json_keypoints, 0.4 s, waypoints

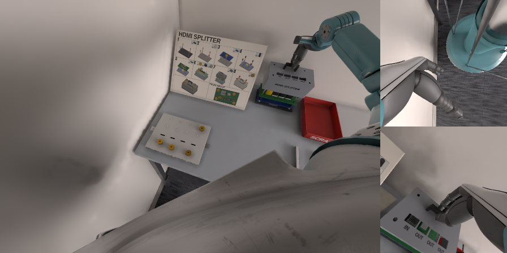R 433 -697 1062, 0 0 -100, 71 -71 0, 7, tips 15 35 124, 21 57 125, 4 58 125. L -22 256 644, -71 0 -70, -70 3 71, 96, tips 15 12 123, 21 -106 124, 4 -106 125. Base. Head -26 57. Camera 95 -30 1479, 49 -23 -84, -43 -90 0
{"right": {"points": [433.3, -697.2, 1182.0, 423.9, -687.4, 1062.0, 442.9, -706.5, 1062.0], "thumb": [14.8, 35.3, 124.1], "index": [20.7, 56.9, 125.1], "middle": [3.9, 57.7, 124.8]}, "left": {"points": [63.1, 256.7, 728.5, -63.0, 258.0, 685.5, 18.4, 254.7, 603.0], "thumb": [15.1, 12.0, 123.1], "index": [21.2, -105.7, 124.2], "middle": [4.1, -106.2, 125.3]}, "base": [0.0, 0.0, 0.000], "head": [-0.445, 1.001]}

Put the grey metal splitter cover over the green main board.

{"right": {"points": [438.7, -698.6, 1172.3, 426.6, -688.6, 1052.9, 440.5, -703.0, 1052.0], "thumb": [16.2, 54.2, 117.2], "index": [19.8, 45.2, 120.5], "middle": [4.2, 52.2, 122.4]}, "left": {"points": [63.0, 256.8, 728.5, -63.1, 258.2, 685.4, 18.4, 254.9, 602.9]}, "base": [0.1, -0.1, 0.000], "head": [-0.443, 1.001]}
